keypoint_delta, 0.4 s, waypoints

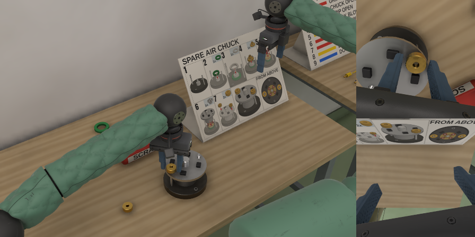R 304 741 1201, 0 100 0, 67 0 75, 110. L -24 881 854, 1 100 0, -97 1 24, 38. Camera 986, 0 64 77, 100 1 0

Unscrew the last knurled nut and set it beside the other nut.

R500500500500500500499500500 L499500500524500507477500493
